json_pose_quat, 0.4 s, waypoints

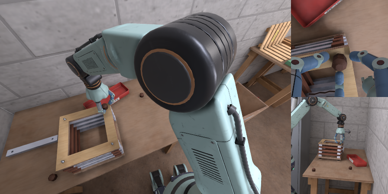R 406 324 189, 0 1 -100, -57 -82 -1, 44, tips 0 -30 146, 26 15 147, -25 14 147. Base. Head -13 53. Camera 47 194 681, 59 -13 -80, -22 -98 0
{"arm": {"position": [0.406, 0.324, 0.189], "rotation": [0.004, -0.954, 0.299, -0.001], "gripper": 0.044, "thumb": [0.000, -0.030, 0.146], "index": [0.026, 0.015, 0.147], "middle": [-0.025, 0.014, 0.147]}, "base": [0.000, 0.000, 0.000], "head": [-0.218, 0.921]}

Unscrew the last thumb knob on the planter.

{"arm": {"position": [0.406, 0.324, 0.186], "rotation": [0.004, -0.956, 0.295, -0.001], "gripper": 0.036, "thumb": [0.000, -0.019, 0.147], "index": [0.021, 0.012, 0.147], "middle": [-0.020, 0.012, 0.147]}}
